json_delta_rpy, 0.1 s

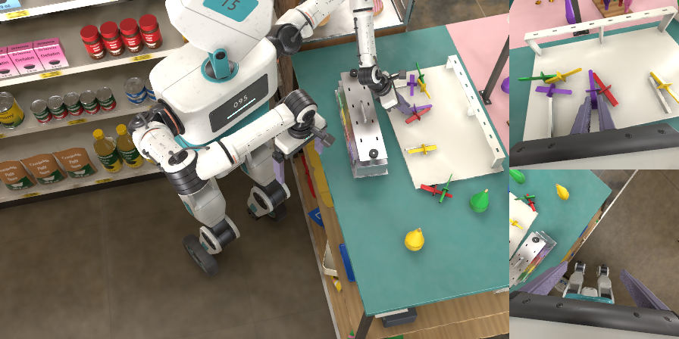R 373 14 367, 0 0 -100, 0 -100 0, 128. L 309 579 26, 34 49 -80, 83 -55 2, 15. Base. Camera 964 -540 1728, -42 29 -86, 64 76 -6

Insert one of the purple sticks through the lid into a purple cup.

{"left": {"position": {"x": 0.0, "y": 0.0, "z": 9.5}, "grip": 0.07}}
